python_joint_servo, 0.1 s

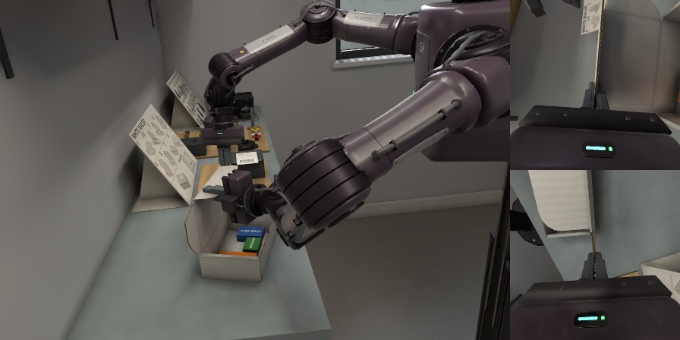R joints 104 22 -126 64 -60 32 47, 616 -169 1037, -1 16 -99, 100 0 -1, 2. L joints 71 40 -123 103 52 -33 -22, 592 43 1069, 90 -43 -9, -10 0 -100, 2. Torso joints 847. Base. Camera 267 874 1476, 23 -90 -38, -97 -21 -8
right.servo_j([1.818, 0.377, -2.205, 1.123, -1.043, 0.557, 0.818])
right.gripper.move(0.002)
left.servo_j([1.246, 0.690, -2.147, 1.799, 0.901, -0.570, -0.392])
left.gripper.move(0.002)
torso.move(0.847)
base.move(0.000, 0.000, 0.000)

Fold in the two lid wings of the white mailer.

right.servo_j([1.816, 0.377, -2.206, 1.116, -1.045, 0.569, 0.812])
right.gripper.move(0.000)
left.servo_j([1.202, 0.652, -2.157, 1.747, 1.010, -0.539, -0.462])
left.gripper.move(0.000)
